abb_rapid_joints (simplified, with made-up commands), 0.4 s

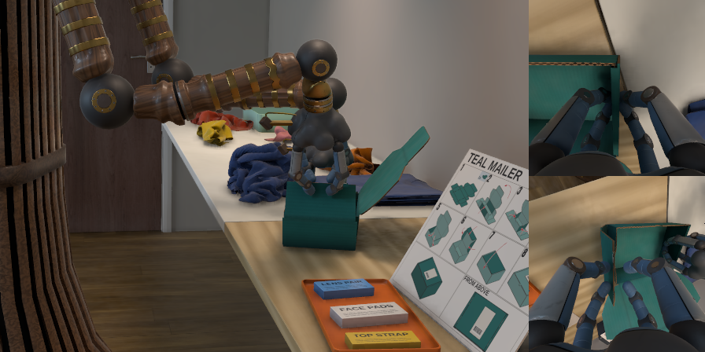R joints 21 15 -31 96 28 -100 -29, 641 -101 957, 5 35 -94, 69 67 29, 40, tips 0 -30 179, 30 0 179, 0 29 179, -30 0 179. L joints 7 14 -18 81 6 -94 -33, 639 163 835, 0 -3 -100, -72 69 -2, 10, tips 0 16 177, 14 -1 177, 2 -14 177, -14 2 176. Torso joints 576. Base. Camera 738 -1822 1323, -12 97 -20, 99 13 3
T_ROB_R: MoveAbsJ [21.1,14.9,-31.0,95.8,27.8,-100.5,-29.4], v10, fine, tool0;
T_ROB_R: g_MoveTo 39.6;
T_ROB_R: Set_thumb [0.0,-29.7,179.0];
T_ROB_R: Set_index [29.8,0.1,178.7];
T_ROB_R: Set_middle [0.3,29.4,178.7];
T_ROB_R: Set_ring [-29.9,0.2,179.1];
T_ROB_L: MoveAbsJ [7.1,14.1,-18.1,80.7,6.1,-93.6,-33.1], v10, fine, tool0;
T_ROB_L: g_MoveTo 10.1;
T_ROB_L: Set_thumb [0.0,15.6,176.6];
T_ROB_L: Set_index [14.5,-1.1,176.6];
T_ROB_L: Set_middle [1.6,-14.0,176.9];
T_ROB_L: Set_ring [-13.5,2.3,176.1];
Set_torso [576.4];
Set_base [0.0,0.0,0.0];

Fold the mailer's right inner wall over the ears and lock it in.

T_ROB_R: MoveAbsJ [28.0,14.4,-26.1,94.2,32.9,-102.5,-40.1], v300, fine, tool0;
T_ROB_R: g_MoveTo 38.9;
T_ROB_R: Set_thumb [0.0,-29.1,178.3];
T_ROB_R: Set_index [29.4,0.1,178.8];
T_ROB_R: Set_middle [-0.2,29.2,178.8];
T_ROB_R: Set_ring [-29.1,0.4,178.6];
T_ROB_L: MoveAbsJ [7.0,14.1,-18.1,79.9,6.3,-93.0,-33.1], v10, fine, tool0;
T_ROB_L: g_MoveTo 0.0;
T_ROB_L: Set_thumb [4.0,-4.4,164.4];
T_ROB_L: Set_index [-9.6,14.9,159.5];
T_ROB_L: Set_middle [-14.3,11.1,158.9];
T_ROB_L: Set_ring [6.7,-14.5,162.1];
